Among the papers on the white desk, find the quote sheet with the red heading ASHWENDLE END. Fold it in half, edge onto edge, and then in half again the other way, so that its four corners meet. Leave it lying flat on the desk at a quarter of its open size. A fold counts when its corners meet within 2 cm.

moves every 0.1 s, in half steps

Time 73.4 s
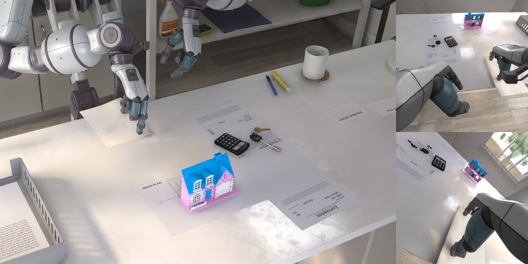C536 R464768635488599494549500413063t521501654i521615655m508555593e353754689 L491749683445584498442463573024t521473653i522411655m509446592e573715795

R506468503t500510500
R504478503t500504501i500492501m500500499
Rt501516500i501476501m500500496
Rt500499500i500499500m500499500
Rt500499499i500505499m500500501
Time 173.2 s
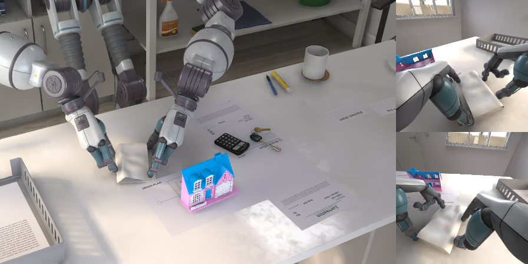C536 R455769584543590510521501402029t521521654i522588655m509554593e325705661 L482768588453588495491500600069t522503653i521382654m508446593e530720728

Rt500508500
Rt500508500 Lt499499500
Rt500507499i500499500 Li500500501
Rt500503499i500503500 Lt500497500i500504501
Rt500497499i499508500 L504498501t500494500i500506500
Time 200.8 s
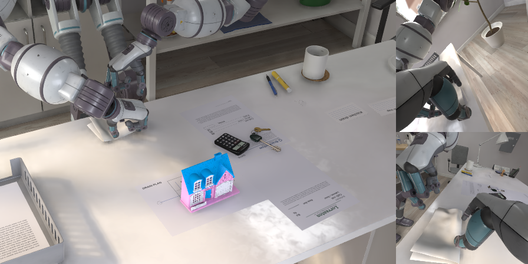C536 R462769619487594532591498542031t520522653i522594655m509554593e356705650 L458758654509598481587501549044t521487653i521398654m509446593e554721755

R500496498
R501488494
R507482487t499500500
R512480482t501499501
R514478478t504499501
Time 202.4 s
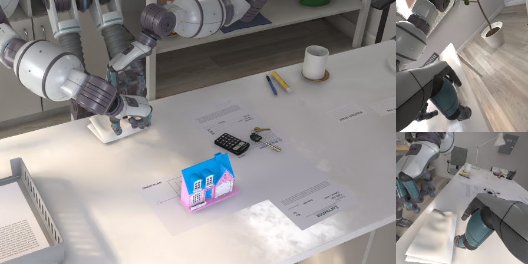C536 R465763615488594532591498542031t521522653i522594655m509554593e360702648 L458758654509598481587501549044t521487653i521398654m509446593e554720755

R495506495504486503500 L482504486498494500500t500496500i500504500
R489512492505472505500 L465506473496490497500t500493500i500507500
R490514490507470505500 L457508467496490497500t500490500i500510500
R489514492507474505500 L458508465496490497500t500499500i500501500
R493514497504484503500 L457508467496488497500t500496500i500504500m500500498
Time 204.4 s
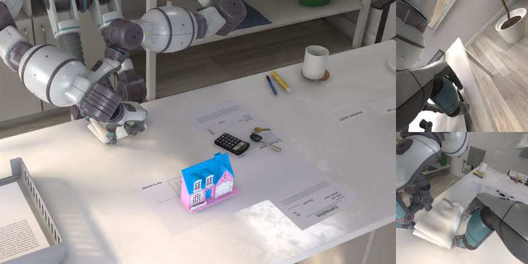C536 R460769613483596523579499561031t521523653i522594655m509554593e365703648 L438763634512596476581504559025t521474653i522410655m509446593e534727737

R497498504486500487500 L502494500497504507500
R495504503488502489500 L502496498497504507500
R495506503490502490500 L505498495
R495506505491500492500 L507500493
R497502504493500495500 L508502489
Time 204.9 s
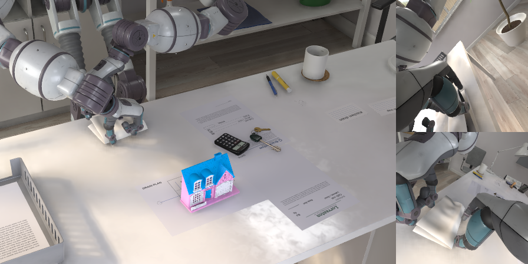C536 R459769613492599512579499561031t520522653i522594655m509554593e355704650 L439762633508596474582509557025t521474653i522410655m509446593e536727739

Rt501500500 L508504489
R500502500 L506506489500498498500
Rt501499500 L506508489500496498500
Rt501499500 L504508489
L504508491502498498500
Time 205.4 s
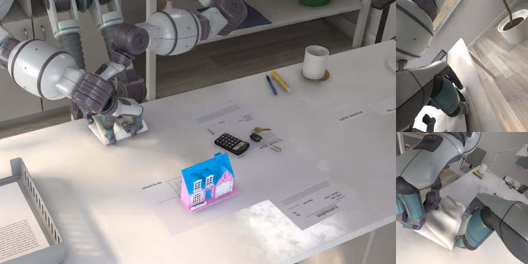C536 R459769613493599511579499561031t521523653i522594655m509554593e354704650 L441764630509596475581508559025t521474653i522410655m509446593e535727739

L504508491503498496500
L504508491
L503508493500498498500
Rt502499500 L503508493503498496500
L503508493503498496500
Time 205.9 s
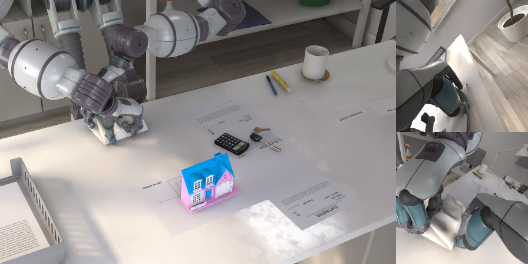C536 R459769613493599511579499561031t521522653i522594655m509554593e354704650 L442766628512597477580504560025t521474653i522410655m509446593e534727737

L503506493
L503506496500498498500
hold
Rt501499501
hold
L500500500t499500500
L495498505502500498500
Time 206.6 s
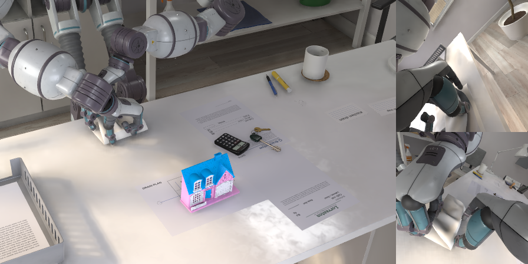C536 R459769613493599511579499561031t522522654i522594655m509554593e354704650 L442767628514597478579503561025t522474653i522410655m509446593e533727736

L490496510505500495500
Rt501499500 L487494514505502493500
L487494516505502493500
L486492520505504493500
R500502500 L488490522505504495500
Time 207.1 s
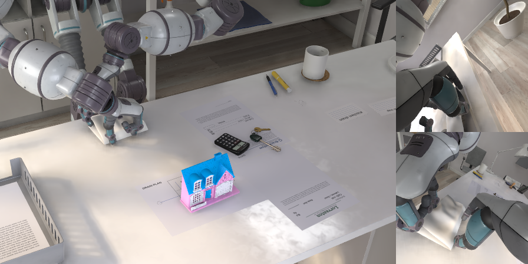C536 R460769613493599511579499561031t522522654i522594655m509554593e354704650 L439766632519597482580496560025t521474653i522410655m509446593e532725733

L496490522e510490500
L506494523500500500500
L514494525497498504500
L517494526497498506500
Rt500499499 L520494524495498507500
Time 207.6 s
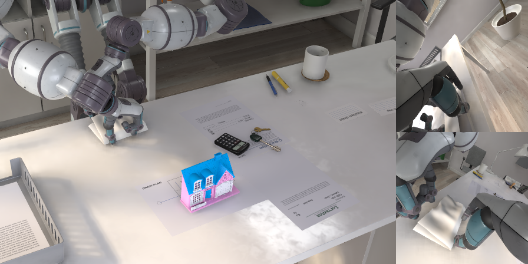C536 R459769613493599511579499561031t522522654i522594655m509554593e354704650 L441763638518597481580497560025t521474653i522410655m509446593e536725737

L516494521495498507500
L511498514
hold
hold
Rt500500501
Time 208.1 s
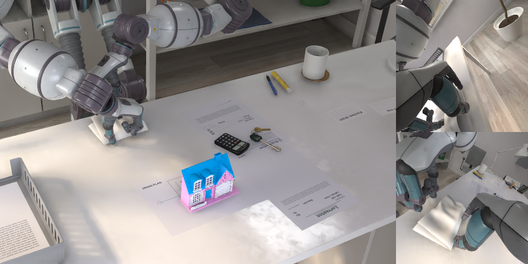C536 R459769613493599512579499561032t522522653i522594655m509554593e354704650 L443763641515597479580501561025t521474653i522410655m509446593e540726742

L500496502t501502500i500498500
R502490498502504500500 L504478513504498501500t500504500i499495500
R504482499504508503500 L506458523506500503500
R505478507504506503500t500501500 L506450532506500503500t500503500
R505482517504502503500 L506456534505498505500i500499500
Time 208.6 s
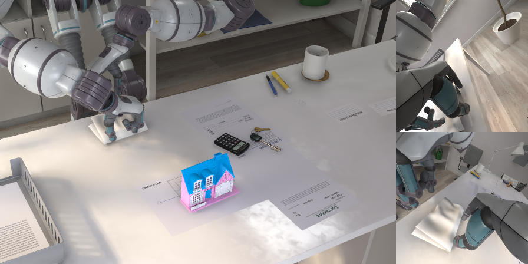C536 R460766614492599514582499558032t522521654i522594655m509554593e354703650 L444755646514597481579501561031t521477653i521406655m509446593e542724742

R502492521 L505472525504486511500
R502504521 L505488515501476516500
R501514515e493500503 L502498511499470518500
R498516508 L502500509499468518500
R497514506 L502500511499466518500
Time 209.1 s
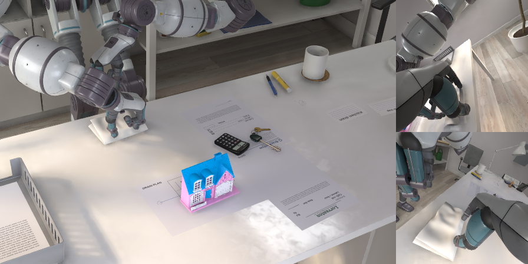C536 R461767618491599514582499557031t522522653i522594655m509554593e352703650 L444751651503599484564511576032t521478653i522406655m509446593e543730750

R495516507 L504502513499466518500
R493510513502502500500 L502500513499468518500
R490506520 L502502513499468518500e487540538
R487504526504504503500 L502504513497468518500
R484504530 L501504515497468518500
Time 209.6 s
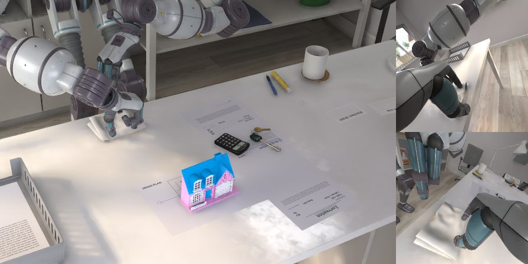C536 R458769622491598516583499556031t521522653i522594655m509554593e349704651 L445752654491598482535521591032t521478653i522406655m509446593e539742761

R484504531504504501500 L501504515499468518500
R483504533504506501500 L499504514499468518500
R483506533504506501500 L502504513499468518500
R484504531504504501500 L501502515499468518500
R486504532504504501500e472496507 L502504513499466518500
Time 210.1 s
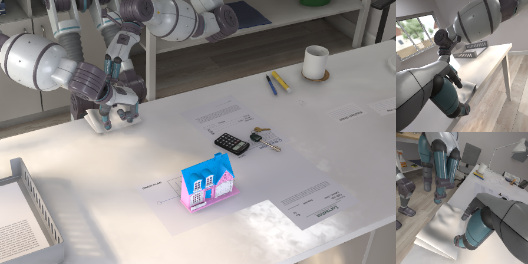C536 R454769631490598518585499553031t521522653i522594655m509554593e341705654 L445752658479595476503525597032t521478653i522406655m509446593e530754773

R485506534506506501500 L499504514497466518500
R483504533506506503500 L499504514497468516500e456536538
R484504531 L499504514499468516500e454532536
R490506518502502500500 L501504515499468518500e448534535
R497504507i499499500 L499506514499468518500e442538536
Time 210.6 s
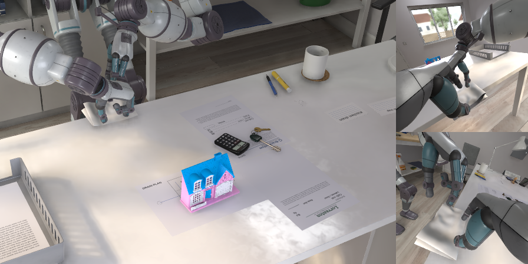C536 R451769638489597521587499549031t521522653i522594655m509554593e335703656 L445753661472590467469524592032t521478653i522406655m509446593e518764783

R500504502t500500499 L499504514499468518500e439534533
L499504514499466518500e439530533
L499504514499466516500
L499504514499470516500
Ri500499500 L498504508500482510500
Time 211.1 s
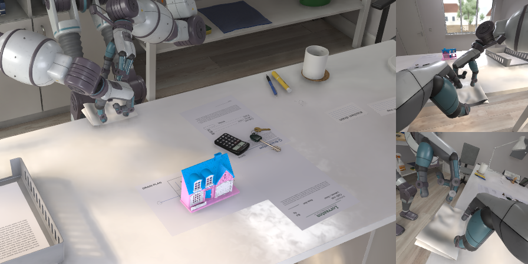C536 R450769639489597521587499549032t521522652i521594655m509554593e334704656 L445753665468584456440517578032t521478653i522406655m509446593e502772792

Rt501500501
hold
hold
hold
L492516500489498494500t500497500i500502500
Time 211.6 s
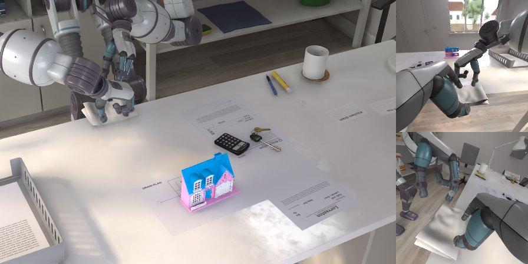C536 R451769639489597521587499549031t522522653i521594655m509554593e334704656 L445754665469583455437518576032t521478653i522406655m509446593e500773793

L485532503478498488500
L481540504474500485500t500494499i500505499m500500499
L485540501474500487500t500499500i500502500m500499500e504504552
L488540498474500487500t500497500i500503500e505502550
L491540496474500487500t500501500i500499500e499502547
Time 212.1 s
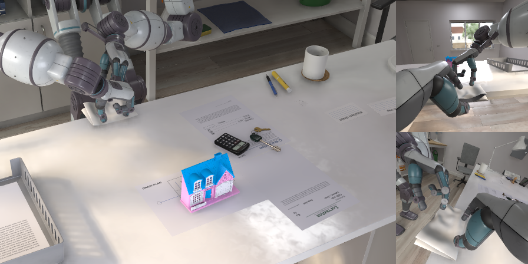C536 R451769639489597521587499549031t522522653i521594655m509554593e334704656 L441763664480574436441543569026t521474653i522409654m509445592e500774805

Rt499500500i500500499 L495538495472500486500t500498500i500503500e496502542
L494536497474500487500t500501500i500499500
L496522497t500501500
L498510498494500497500i500499500
hold
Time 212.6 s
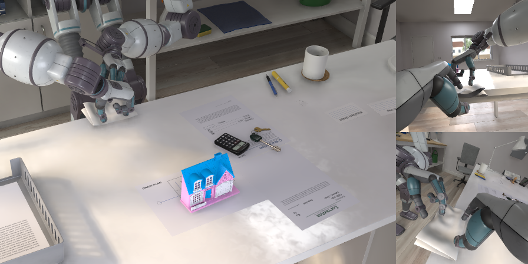C536 R450769639489597521587499549032t521522653i522594654m509554593e334704656 L441769663485566426445557562027t521474653i522409654m509445593e498775813

hold
Ri500499501
hold
L503504494494500497500t500497500i500503500
Rt499501500 L509514485483500491500t500495500i500504500
L512520478480500490500i500504500
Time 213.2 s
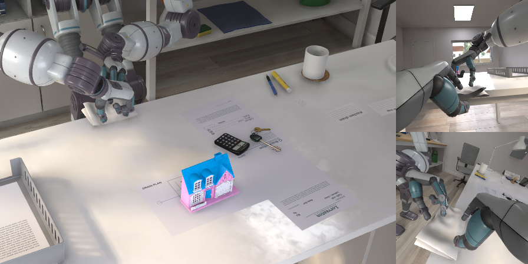C536 R450769639489597521587499549031t521522653i522594655m509554593e334704656 L442771661488561422448563557022t521471653i522412654m509445593e498775813

L515516474487500493500t500496500i500504500
L515508474494500497500t500497500i501504500
L513504476t500497500i501504500e512496482
L509502483t500497500i501504500e511498484
Lt500496500i500504500e505500493
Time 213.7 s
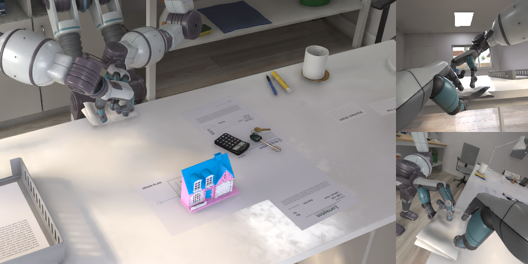C536 R450769639489597521587499549031t521522653i522594655m509554593e334704656 L445772655489558419449567554015t522467653i523417655m509445593e499774810

Ri499500500 Li500504500
Lt500496500i500504500
Li500504500
Lt499496500i500504500
Lt499496500i500504500
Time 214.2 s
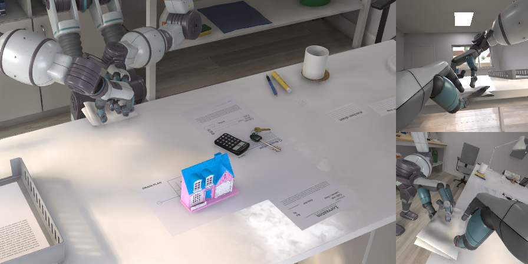C536 R450769639489597521587499549031t521522653i521594655m509554593e334704656 L445772655489558419449567554007t521462653i523423655m509445593e499775810

Lt500496500i501504500
Ri500500499 Lt500496500i500504500
Lt500496500i500505500
Lt500496500
Lt500496500i501506500
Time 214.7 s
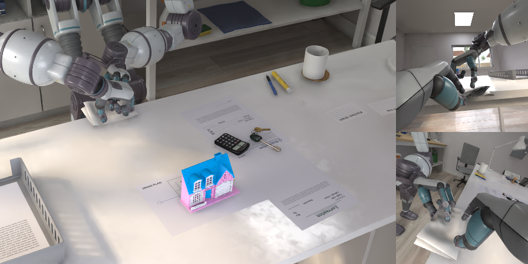C536 R450769639489597521587499549031t521522653i522594654m509554593e334704656 L445772655489558419449567554000t521456653i524426656m509445593e499775810

Lt500496500i501507500
Lt500495500i500502499
Rt500500501 L498504498t500495500
Ri499499501 Lt500495500
Lt500495500
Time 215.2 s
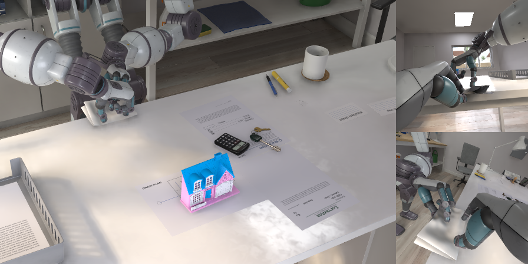C536 R450769639489597521587499549031t521522654i521594655m509554593e334704656 L445772655489557419449567554000t521451654i524426655m509445592e499775810

Lt500494500
Lt500497499i500503499
Rt500500499 Lt500493498i501508498m500501499
Lt501490496i502513496m500501496
Ri499500499 Lt501488496i502515496
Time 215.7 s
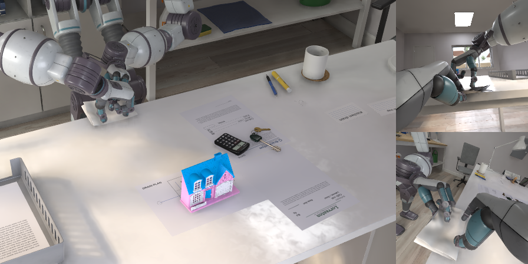C536 R450769639489597521587499549031t521522653i521593655m509554593e334704656 L445772655489557419449567554000t522447653i524426655m509446591e499775810

Lm500500496
Lt501489496m500500496
R500502498 Lm500500496
R503488494 Lt501488496m500500496
R502472488i499501500 Lm500500496
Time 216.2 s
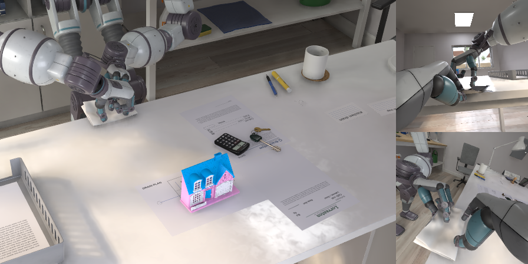C536 R451767638489597521587499549031t521522653i522593654m509554593e334703656 L445772655489557419449567554000t522448653i524427656m509445585e499775810

R490464476498502498500 Lm500500496
R475466463496502497500i500500501 Lm500500496
R459468449494502497500 Lm500500496
R448470441492504498500i500499500e467470504
R443472438490504498500e464468505 Lm500499498
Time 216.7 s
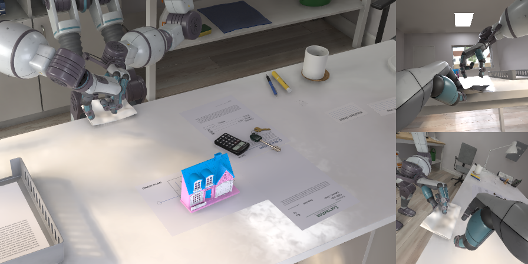C536 R441759626492598516588500547031t521522653i522594655m509554593e329698656 L445772655489557419449567554000t522447653i524427656m509445580e499774810

R441476438491502496500e466474508 L500502498
R442488440485502493500e461482513 L503484494509500506500
R444498442479502492500e454484518 L506464489520500512500
R444510444474502489500e451488523 L507448485526500513500i502514496
R449516449474500487500e450490527 L507442485528502514500
